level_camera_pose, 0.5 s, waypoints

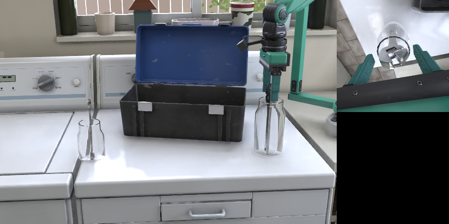R 282 364 1177, -1 100 0, -4 0 100, 77. Camera 551, -1 33 94, 100 2 0
R571591544499600500496500600077

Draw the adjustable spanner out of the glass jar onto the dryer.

R571592544499600500496500600037
